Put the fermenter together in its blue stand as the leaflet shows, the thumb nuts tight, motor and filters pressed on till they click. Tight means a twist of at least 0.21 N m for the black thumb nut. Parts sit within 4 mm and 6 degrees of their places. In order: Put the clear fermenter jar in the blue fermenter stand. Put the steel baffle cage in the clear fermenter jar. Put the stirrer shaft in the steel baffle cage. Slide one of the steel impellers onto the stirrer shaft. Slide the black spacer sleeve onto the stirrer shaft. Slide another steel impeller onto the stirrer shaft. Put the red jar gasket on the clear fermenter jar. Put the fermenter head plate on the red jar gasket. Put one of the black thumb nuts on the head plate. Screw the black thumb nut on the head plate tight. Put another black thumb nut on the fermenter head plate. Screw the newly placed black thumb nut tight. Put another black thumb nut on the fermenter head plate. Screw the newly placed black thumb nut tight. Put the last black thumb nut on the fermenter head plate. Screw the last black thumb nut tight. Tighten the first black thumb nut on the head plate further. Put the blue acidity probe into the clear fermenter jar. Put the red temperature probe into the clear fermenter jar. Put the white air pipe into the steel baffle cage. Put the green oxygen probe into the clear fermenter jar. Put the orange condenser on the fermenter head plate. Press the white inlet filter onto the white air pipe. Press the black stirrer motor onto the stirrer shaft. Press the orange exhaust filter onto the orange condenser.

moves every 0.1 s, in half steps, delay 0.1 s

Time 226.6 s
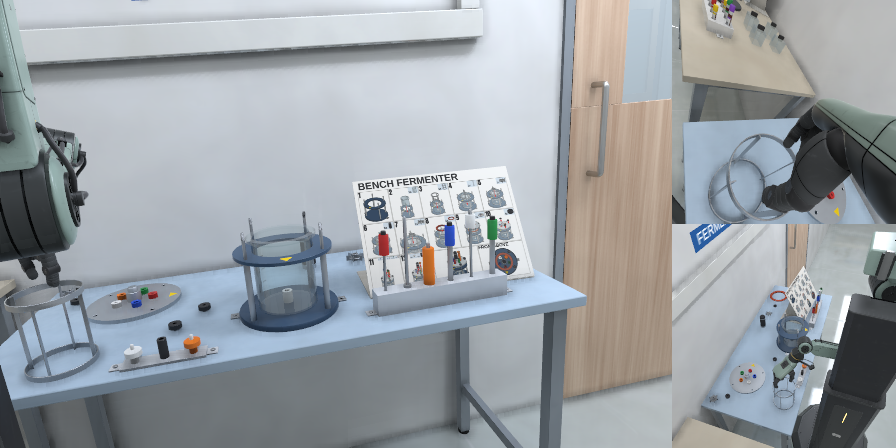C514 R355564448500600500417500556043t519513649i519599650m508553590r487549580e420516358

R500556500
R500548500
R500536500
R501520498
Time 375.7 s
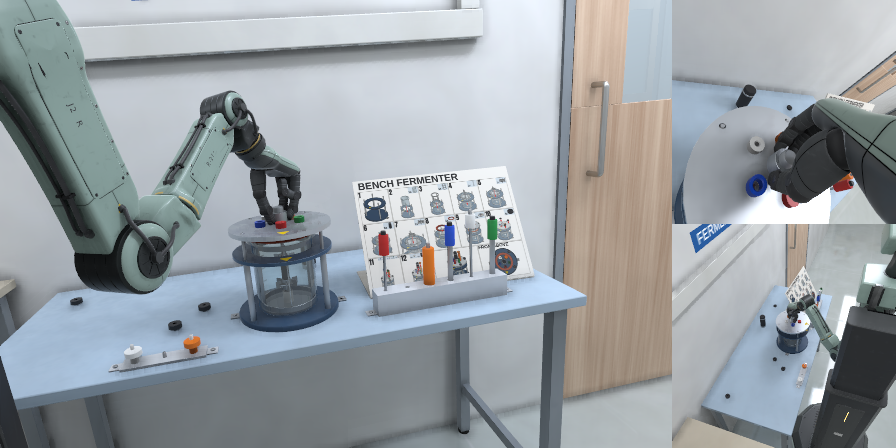C514 R465553492501600501559499581025t520534648i531578650m509579650r487552567e425542396

hold
R499502497
R499510497
R499506497
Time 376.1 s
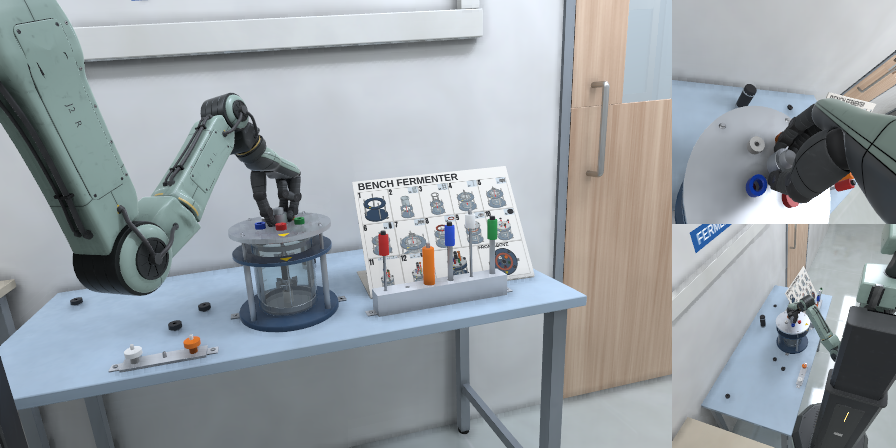C514 R465554492501600501559499581025t520534648i531578650m509579650r487552567e425542395

hold
R500494500
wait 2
R498500499t502521494i498489497m499491497
Rt500505499i500497499m500498499
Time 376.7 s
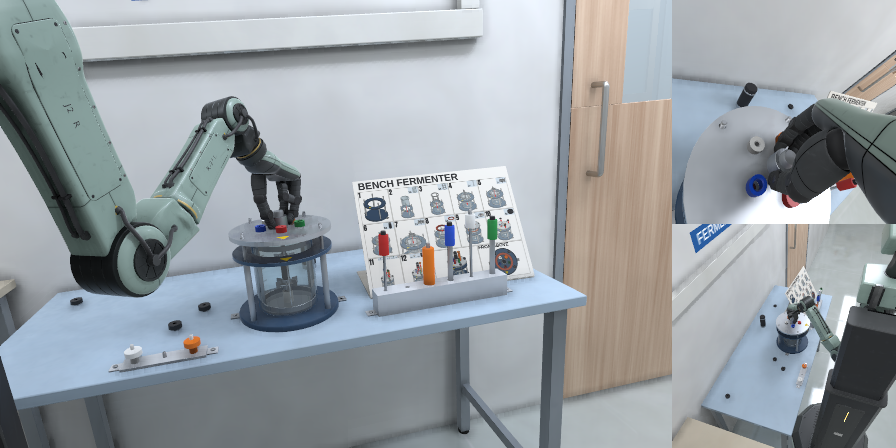C514 R465555492501600501559498581025t520534648i531578649m508579650r487552567e424542395

Rt500499500i500501500m500501500
hold
Rt500499500i500501500m500501500
hold
R501502498t500497500i500503500m500503500
Rt500494500i500507500m500506500r500498505
R500500500t500495500r500497508
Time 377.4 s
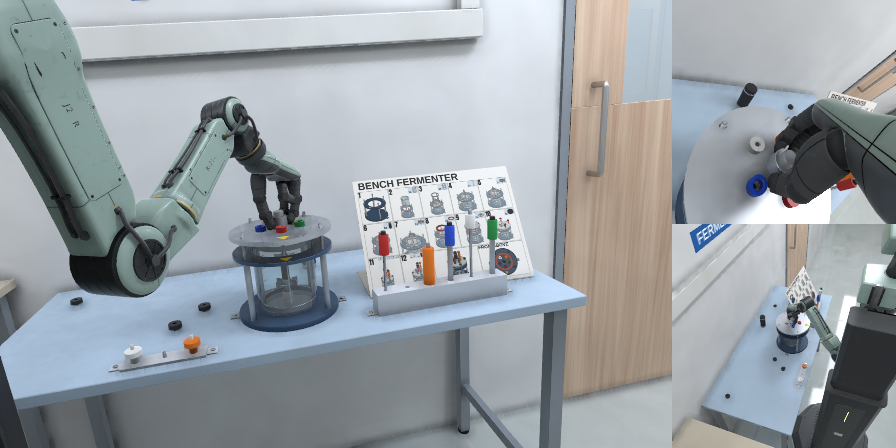C514 R464555492501600501559498581031t520531648i531581650m508582650r487552567e424542395

Rm500502499r500497509
Ri500506501r500499506
Ri500507501m500499500r500499505
hold
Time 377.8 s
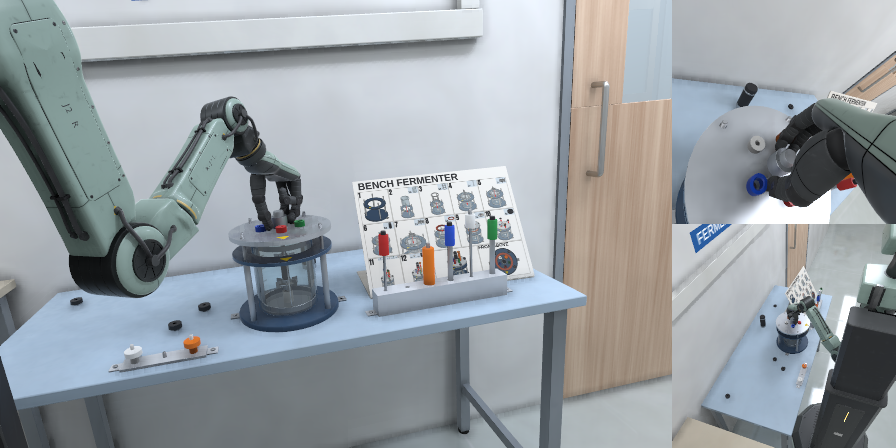C514 R464555492501600501559498581038t519527648i531583649m508586649r487549576e424542394

Ri500508501
R502494501t500498501i500509501
R502474501i500509501
R498454503500500500500i500508501
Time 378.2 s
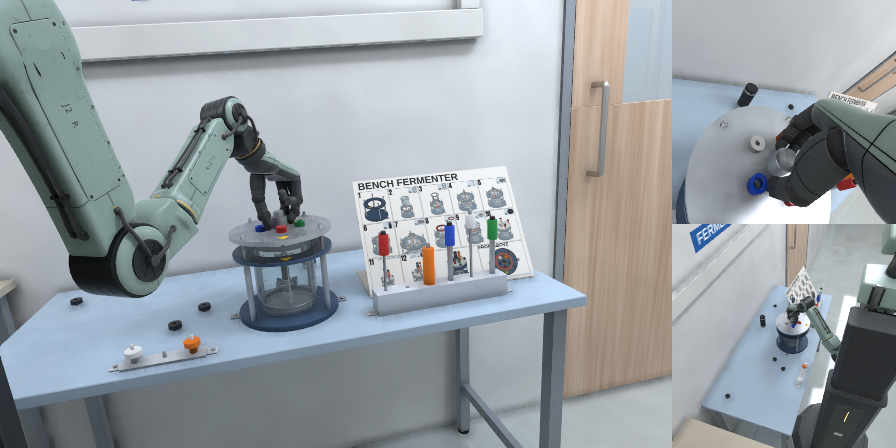C514 R464555491501600501559498581040t519526649i530585649m508586650r487548579e424542395

R484442504500496500500t500501500i500501500
R463448509500490500500i500495500
R432484514497482501500i500494500
R410520520497476501500i500495500
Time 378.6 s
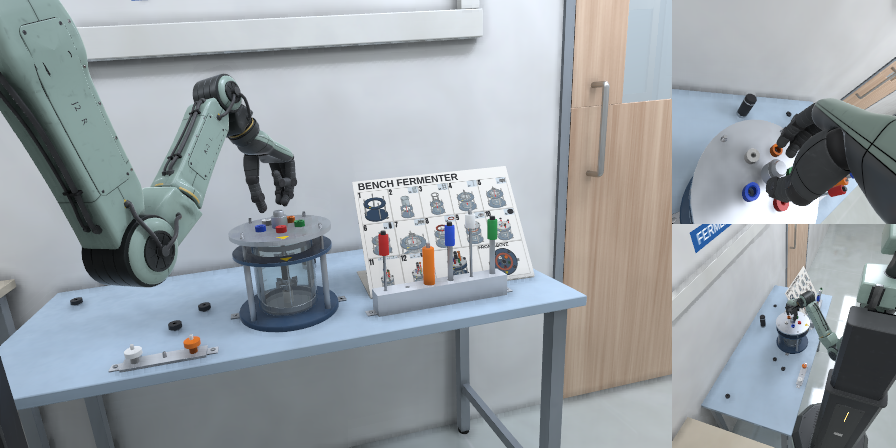C514 R460544493501600502556498583043t519526649i530591650m508586650r487548579e425541400

R403532521500474500500
R403532521500474500500
R403532521499474502500
R402532523501474503500
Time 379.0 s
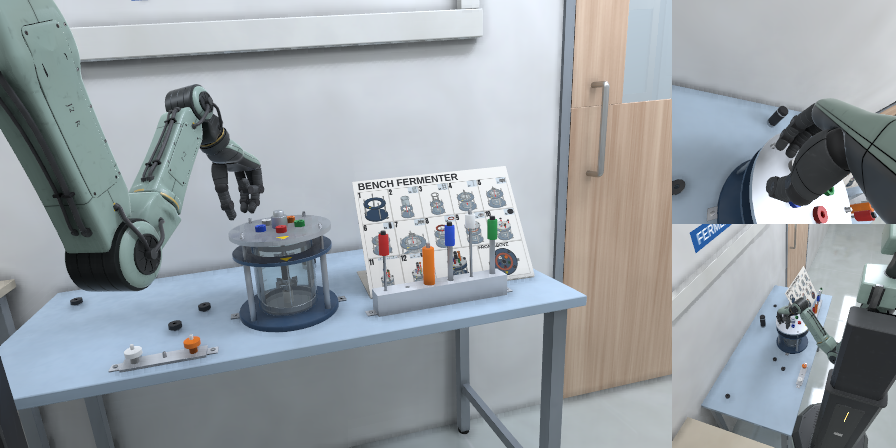C514 R440549497502600501539499592040t519526649i530586650m508586650r487548579e420542398

R402534523501474503500
R402532523501474503500
R402532523501474503500
R403532521502474501500
